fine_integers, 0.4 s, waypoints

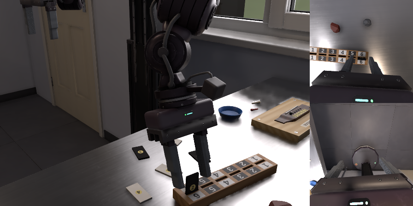R 373 47 219, 0 0 -100, 0 -100 0, 110. L 445 619 52, 9 33 -94, 96 -27 -1, 47. Camera 808 869 365, -68 -62 -38, -67 74 -1
37321,4657,21939,31404,7,-24,11000,44550,61911,5194,-23149,-17518,-3982,4671

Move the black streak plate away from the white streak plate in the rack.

37260,4662,21965,31413,8,-1,11000,44576,61944,4431,-23206,-17450,-4036,4372
